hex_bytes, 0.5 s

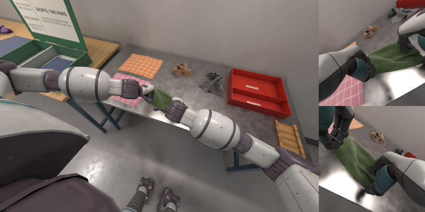R 94 648 371, 0 100 3, 34 -3 94, 51, tips 22 23 153, 30 94 155, 6 94 155. L -66 614 441, 1 100 1, -41 1 -91, 0, tips 21 -52 153, 30 -66 155, 6 -64 154. Base. Head 24 57. Camera 671, 0 84 54, 100 0 0

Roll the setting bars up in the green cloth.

8007FE8058008008009258008008008008008008007FE7ED800800800800800800FFF8008008007F87FD805800800800800800800800800
